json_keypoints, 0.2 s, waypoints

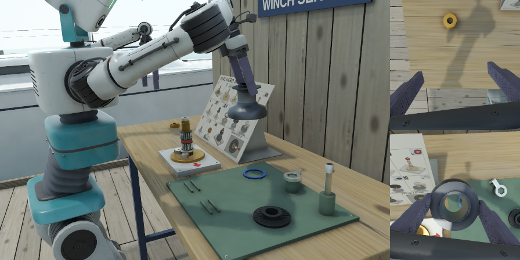R 509 -268 266, 29 -11 -95, -36 -93 0, 90. L 450 379 219, 0 0 -100, 0 -100 0, 128. Base. Camera -129 -1034 429, 48 83 -28, 86 -51 -5
{"right": {"points": [474.2, -254.4, 379.7, 528.6, -216.8, 265.5, 489.3, -319.3, 265.8]}, "left": {"points": [450.5, 379.1, 338.6, 450.6, 304.9, 218.7, 450.3, 452.9, 218.5]}, "base": [0.0, 0.0, 0.000]}

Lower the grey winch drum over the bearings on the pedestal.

{"right": {"points": [439.3, -213.2, 401.9, 491.6, -179.5, 287.6, 455.8, -273.4, 287.8]}, "left": {"points": [450.1, 379.4, 338.7, 450.3, 305.2, 218.9, 450.0, 453.2, 218.6]}, "base": [-0.1, 0.0, 0.000]}
